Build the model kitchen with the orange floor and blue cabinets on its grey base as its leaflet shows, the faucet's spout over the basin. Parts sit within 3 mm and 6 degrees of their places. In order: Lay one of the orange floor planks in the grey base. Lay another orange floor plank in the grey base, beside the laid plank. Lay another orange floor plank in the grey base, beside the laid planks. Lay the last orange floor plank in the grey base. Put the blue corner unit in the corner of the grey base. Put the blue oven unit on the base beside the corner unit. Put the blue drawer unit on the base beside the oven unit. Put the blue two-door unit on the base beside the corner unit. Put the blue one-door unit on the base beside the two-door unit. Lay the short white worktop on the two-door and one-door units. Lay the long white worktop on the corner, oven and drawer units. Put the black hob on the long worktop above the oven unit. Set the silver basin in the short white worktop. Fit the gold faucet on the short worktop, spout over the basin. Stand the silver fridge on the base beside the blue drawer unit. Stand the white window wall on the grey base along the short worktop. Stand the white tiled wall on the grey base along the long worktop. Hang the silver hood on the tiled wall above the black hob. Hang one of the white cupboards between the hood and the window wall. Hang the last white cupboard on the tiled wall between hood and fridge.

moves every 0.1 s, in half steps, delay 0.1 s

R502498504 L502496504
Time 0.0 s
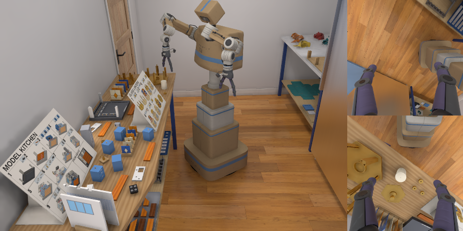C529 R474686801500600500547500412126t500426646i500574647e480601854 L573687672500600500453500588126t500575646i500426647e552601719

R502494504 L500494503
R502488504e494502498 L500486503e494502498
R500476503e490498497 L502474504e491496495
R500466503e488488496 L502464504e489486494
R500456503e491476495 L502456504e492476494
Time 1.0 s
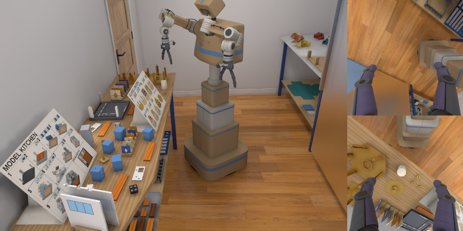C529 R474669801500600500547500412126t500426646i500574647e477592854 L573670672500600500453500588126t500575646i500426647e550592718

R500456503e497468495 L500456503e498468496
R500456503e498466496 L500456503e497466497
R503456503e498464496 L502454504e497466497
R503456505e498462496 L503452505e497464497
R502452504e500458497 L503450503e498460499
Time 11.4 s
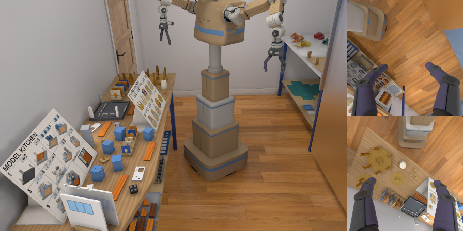C529 R474632801500600500547500412126t500426646i500574647e476555853 L643655663500600500576500435083t500553646i500453647e653556711

Lt500492499i500503499
L500496503t500501500i500508500 B500502497
Lt500490500i500522496 B499505492
Lt500498500i500500499 B498508487
Lt500498499 B497511481
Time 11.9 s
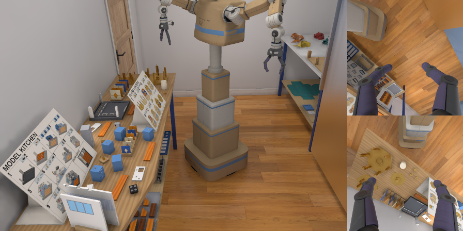C529 R475632801500600500546500411126t500426646i500574647e477555853 L641655661500600500575500434059t500543646i500468645e653557709

B496515475
B495518470
B495521465
B495524459
B494527454
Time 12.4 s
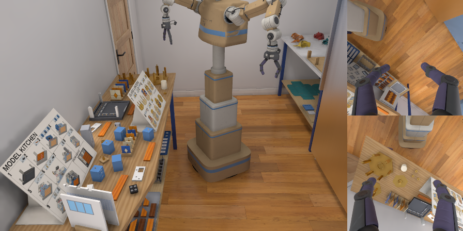C529 R479632805500600500536500407126t500426646i500574647e486555856 L631655648500600500568500426070t500544645i500458645e648557696

B493530450
B493533445
B492536441
B492539437
B491541433
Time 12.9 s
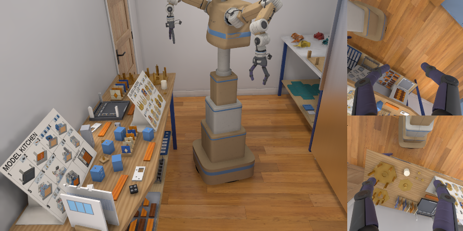C529 R489632810500600500518500402126t500426646i500574647e504555859 L607655627500600500552500415070t500544645i500458645e633557672

B491543428
B491544427
B491546424
B491548421
B491550417
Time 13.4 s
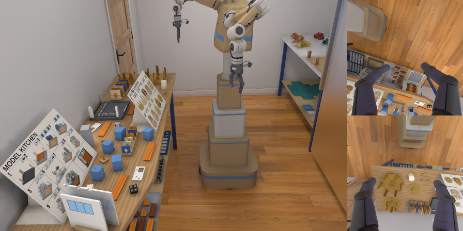C529 R502632814500600500491500400126t500426646i500574647e530555857 L569655606500600500528500404070t500544645i500458645e607557643

B490552414
B490553413
B490553413
B490554410
B490554411
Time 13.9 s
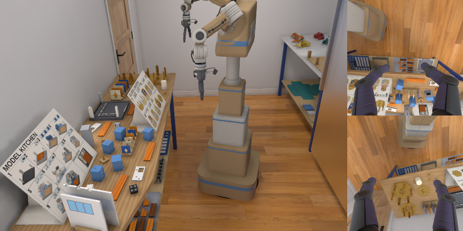C529 R520632813500600500461500408126t500426646i500574647e559555846 L519655595500600500497500400070t500544645i500458645e566557619

B490554411
B490556408
B490555408
B490554411
B490555410
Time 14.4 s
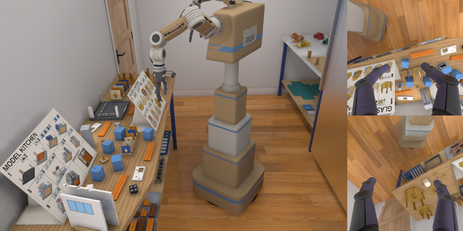C529 R536632807500600500433500426126t500426646i500574647e584555827 L465655602500600500465500406070t500544645i500458645e519557609

B490552413
B490551415
B490551416
B491550418
B491548421
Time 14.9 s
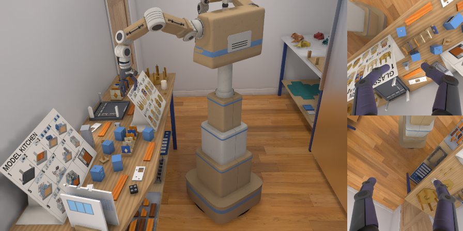C529 R550632797500600500413500450126t500426646i500574647e601555800 L419655623500600500438500422070t500544645i500458645e471557614

B491546424
B491544428
B491543429
B492540433
B493537439
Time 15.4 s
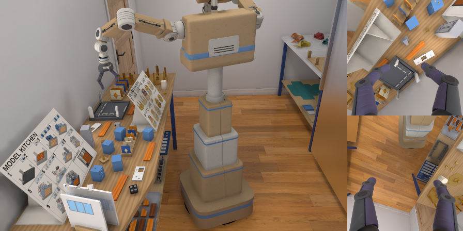C529 R558632786500600500404500472126t500426646i500574647e609555774 L389655649500600500421500439070t500544645i500458645e433556629

B493535442
B493532447
B493529451
B494526456
B494524460
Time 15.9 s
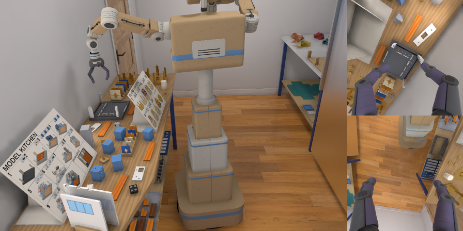C529 R562632775500600500400500494126t500426646i500574647e610555754 L367655679500600500409500458070t500544645i500458645e408556648

B495520466
B496517472
B497514477
B497511483
B498507488
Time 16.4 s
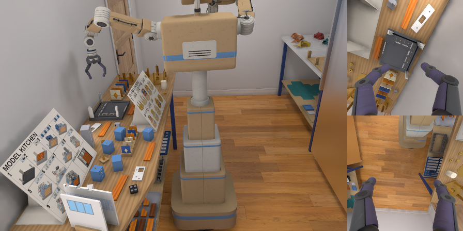C529 R564632770500600500400500505126t500426646i500574647e608555742 L359655695500600500405500468070t500544645i500458645e396556661

B499504493
hold
hold
hold
L519520489500494500500
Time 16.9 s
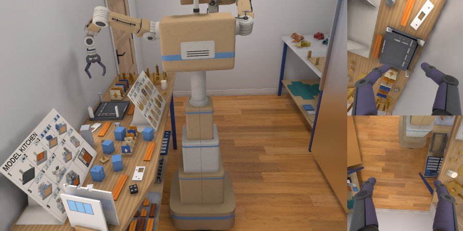C529 R564632769500600500400500506126t500426646i500574647e608555739 L358655697500600500405500470070t500544645i500458645e394556663

L536546480500484500500
L554574471500472500500
L566592466500462500500
L576602463502452501500
L577604465502444501500
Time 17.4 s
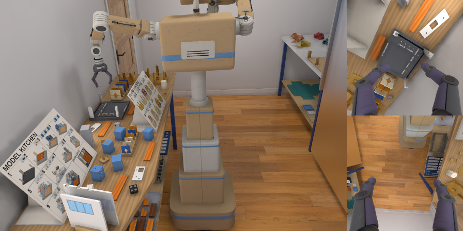C529 R564632769500600500400500506126t500426646i500574647e608555740 L370672691500600500414500450070t500544645i500458645e393562659

L576606463500440500500
L572604465500440500500e485566506
L573606466500442500500
L570600467502446501500
L551572472502462501500e484548539
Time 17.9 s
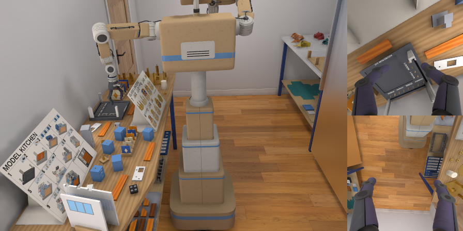C529 R564632769500600500400500506126t500426646i500574647e608555739 L389701683500600500451500413070t500544645i500458645e389578659

L526542480500478500500e483520579
L523532485500486500500e480514605
L527532486498488499500
L526532487500488500500
L524532486501488498500
